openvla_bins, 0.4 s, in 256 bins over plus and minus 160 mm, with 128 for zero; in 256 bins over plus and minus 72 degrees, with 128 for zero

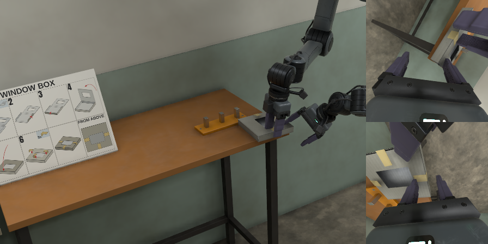R 312 25 1828, -5 86 50, 38 48 -79, 46. L 401 35 1872, -57 45 68, -62 -78 -1, 87. Base. Camera 1709, -9 -89 -45

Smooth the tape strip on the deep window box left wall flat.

128 125 127 128 128 128 126 128 128 128 128 128 128 233 128 128 128
